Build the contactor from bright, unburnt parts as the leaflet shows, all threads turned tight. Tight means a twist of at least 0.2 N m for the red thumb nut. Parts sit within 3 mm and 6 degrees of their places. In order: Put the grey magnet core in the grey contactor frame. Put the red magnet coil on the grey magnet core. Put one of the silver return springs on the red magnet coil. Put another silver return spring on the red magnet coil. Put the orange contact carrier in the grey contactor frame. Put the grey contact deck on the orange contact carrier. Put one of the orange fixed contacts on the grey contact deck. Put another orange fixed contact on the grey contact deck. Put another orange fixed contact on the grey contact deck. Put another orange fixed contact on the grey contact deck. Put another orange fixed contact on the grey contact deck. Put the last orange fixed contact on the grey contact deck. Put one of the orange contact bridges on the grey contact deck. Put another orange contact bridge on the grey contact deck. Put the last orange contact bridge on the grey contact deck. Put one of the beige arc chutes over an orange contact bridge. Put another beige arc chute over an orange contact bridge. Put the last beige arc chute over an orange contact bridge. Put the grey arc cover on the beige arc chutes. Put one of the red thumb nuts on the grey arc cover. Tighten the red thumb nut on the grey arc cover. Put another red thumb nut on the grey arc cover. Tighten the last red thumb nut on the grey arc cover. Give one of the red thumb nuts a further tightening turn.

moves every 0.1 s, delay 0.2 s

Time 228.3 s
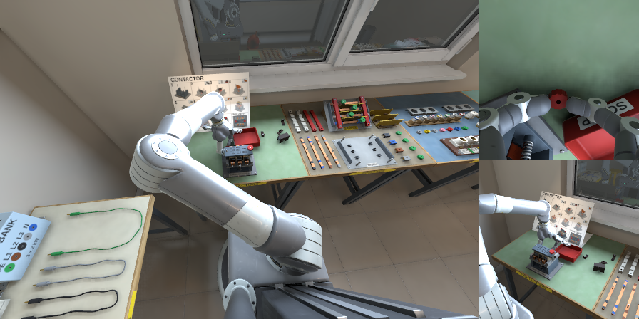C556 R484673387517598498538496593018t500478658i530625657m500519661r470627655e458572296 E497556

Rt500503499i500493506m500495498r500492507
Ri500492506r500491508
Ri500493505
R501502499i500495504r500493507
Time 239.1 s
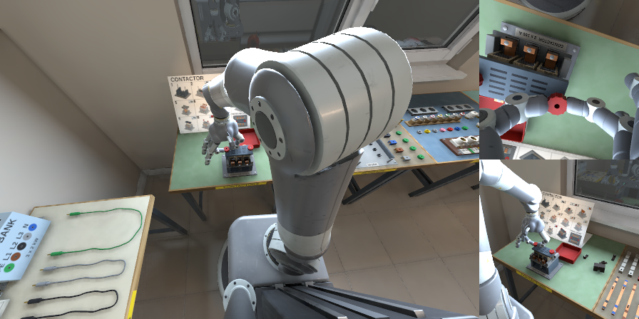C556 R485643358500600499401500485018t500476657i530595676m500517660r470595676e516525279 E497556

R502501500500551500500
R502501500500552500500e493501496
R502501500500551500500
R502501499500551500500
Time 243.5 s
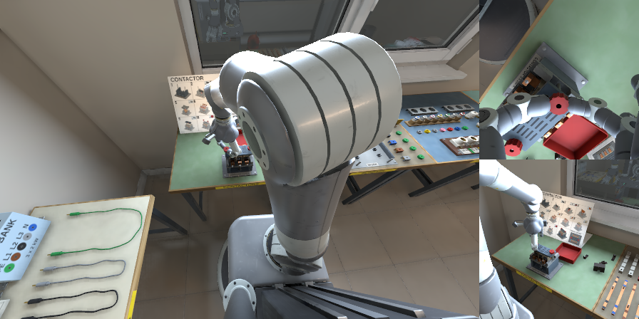C556 R486643359499600500446500584018t500478658i530599674m500519660r470599675e514525277 E497556

R501500500500551500500i500497501r500499500e488503494
R501500500500551500500
R501500500500551500500t500504498m500494497r500499500
R501500500500544500500t500501499i500501500m500497499r500501500
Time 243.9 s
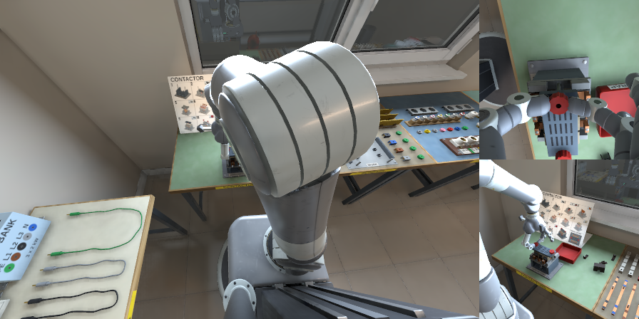C556 R486642359499600501521499598018t500478658i530594676m500519660r470597676e509526274 E497556

R501500500500532500500t500499500m500501500
R501500500500518500500t500498500m500502500e489504496
Rt500497500m500503500
Rm500503500r500499500
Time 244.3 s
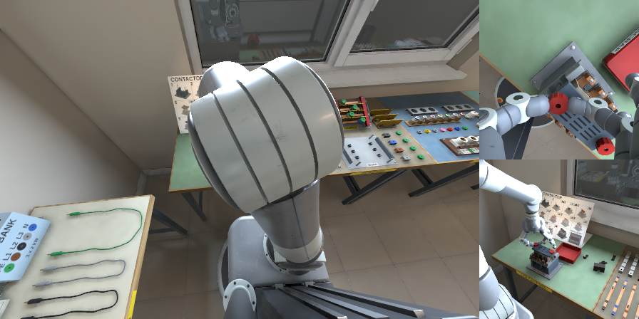C556 R486642359500600501566499575021t500476658i530596676m500520660r470598675e503527272 E497556

R500500500
R500500500500498500500
R499500499500482500500
R499500500500461500500t500501500i500514492r500514492
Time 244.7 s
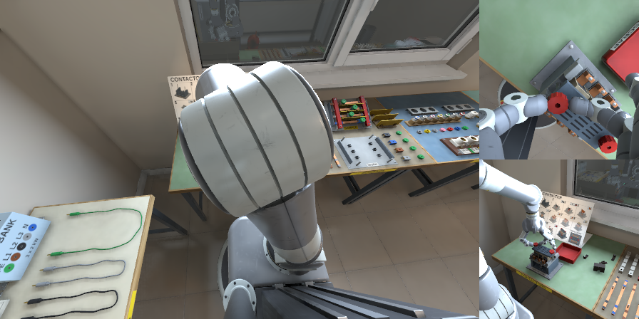C556 R486642359500600501566499575026t500474658i530596676m500523660r470597676e503528272 E497556

R501499501500450500500i500520488r500517490
R500499501500447500500i500522486r500516490
R500500500500448500500i500515490r500515489
R500500499500450500500i500509493e507499504
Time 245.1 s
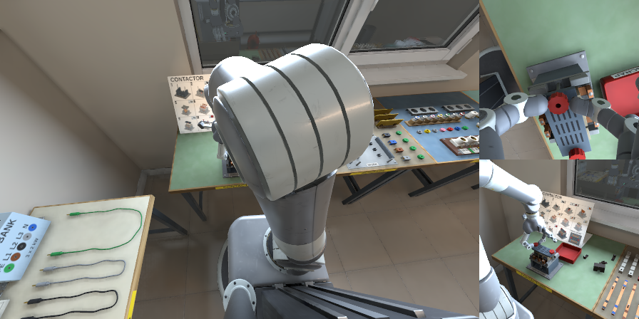C556 R486642359499600501502499600025t500475658i530613666m500523660r470612667e511525275 E497556

R500500499500451500500i500505495r500508493
R499500500500451500500i500503497
R500500500500451500500r500503498
R500500500500450500500i500502498
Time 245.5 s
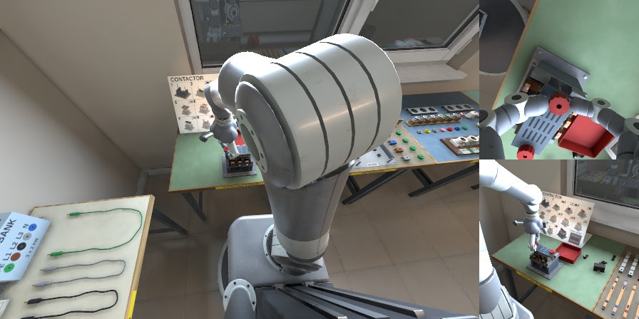C556 R486642358499600500431499573025t500475658i530622659m500523660r470622659e515525277 E497556

R500499500500450500500r500501499
R500499500500451500500i500501499
R500500500500451500500
R500500499500451500500e500500501
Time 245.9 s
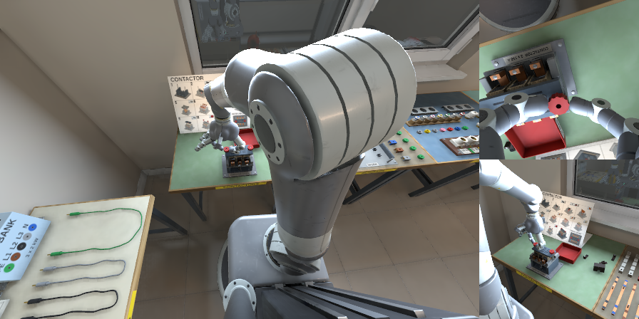C556 R486642358499600500400499504025t500475658i530624657m500523660r470624657e518524279 E497556

R500500500500451500500
R500500499500450500500
R500500500500450500500m500495500
R500500500500451500500t500503499i500499502m500494498r500499502
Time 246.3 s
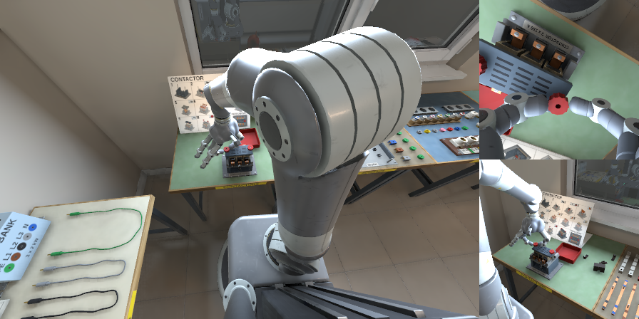C556 R486642358500600499426500433025t500475658i530624657m500523660r470624657e519524279 E497556

R500500500500461500500t500509496i500496504m500486493r500496504
R500500500500497500500t500515493i500493506m500480488r500493506
R500500500500532500500t500513494i500493506r500493506
R500499500500546500500i500492506m500482491r500492506e495501497
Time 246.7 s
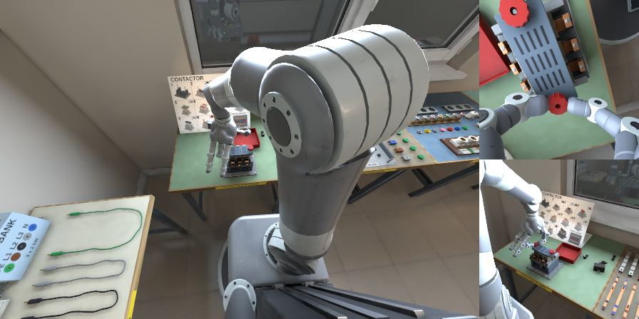C556 R486643358500600499463500407018t500477657i530621660m500518659r470621660e520524280 E497556

R500499500500549500500t500511495i500492506m500484492r500492506
R500499500500549500500t500510496i500492506m500485493r500492506
R500499500500550500500t500509496i500492505m500487494r500492505
R500500500500551500500t500508496i500492505m500489494r500492505
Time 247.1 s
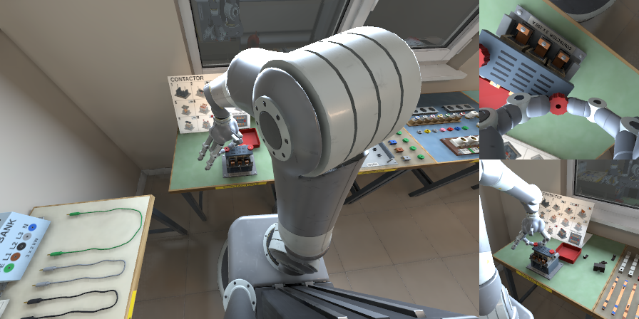C556 R486642358500600499410499456017t500478657i530612667m500518659r470612667e518524279 E497556

R500500500500550500500t500506497i500492505m500490495r500492505
R500500500500550500500i500492505m500491496r500492505e493501497
R500500500500550500500t500505497r500494503
R500500500500550500500i500497502m500491496r500497501
